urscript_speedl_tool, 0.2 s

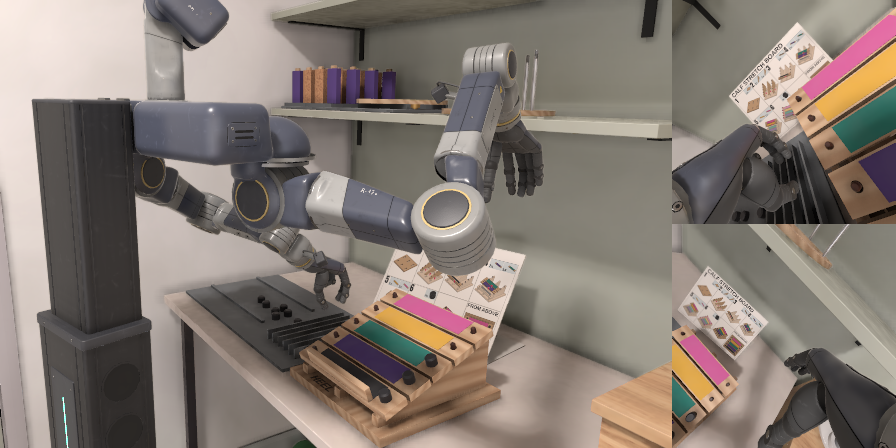R 296 151 981, 0 100 0, 66 0 75, 96, tips 15 -12 123, 21 106 124, 4 106 125, -13 107 122, -28 104 102. L 1 460 1258, 10 98 17, -76 19 -62, 33, tips 15 -23 124, 23 -71 126, 6 -71 125, -10 -40 66, -22 -39 60. Base. Camera 604, 0 21 98, 100 -2 0

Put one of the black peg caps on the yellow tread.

speedl(in_tool([0.000, 0.000, 0.000, 0.00, 0.00, 0.00]), a=5) # right
rq_move(0) # right
set_thumb([0.000, 0.000, 0.000]) # right
set_index([0.000, 0.000, 0.000]) # right
set_middle([0.000, 0.000, 0.000]) # right
set_ring([0.000, 0.000, 0.000]) # right
set_little([0.000, 0.000, 0.000]) # right
speedl(in_tool([-0.277, -0.030, 0.074, -0.14, -0.01, -0.40]), a=5) # left
rq_move(168) # left
set_thumb([0.000, 0.000, 0.000]) # left
set_index([0.000, 0.000, 0.000]) # left
set_middle([0.000, 0.000, 0.000]) # left
set_ring([0.000, 0.000, 0.000]) # left
set_little([0.000, 0.000, 0.000]) # left
set_base([0.000, 0.000, 0.00])
